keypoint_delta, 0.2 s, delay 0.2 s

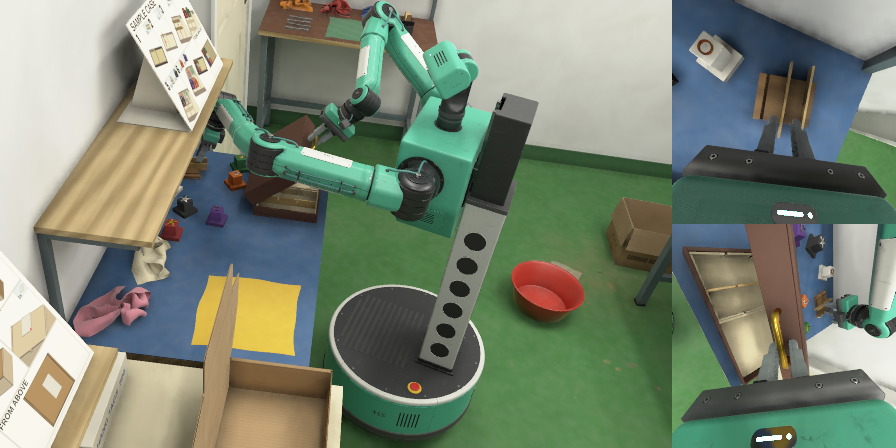R 63 1030 1759, -66 75 4, -75 -66 4, 16. L -300 1169 1814, -34 94 -5, -15 0 99, 21. Base. Camera 2007, 8 61 79, 99 -13 0

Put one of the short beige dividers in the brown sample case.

R500500500496497500503503500 L495519497501500500500500500 B500500500
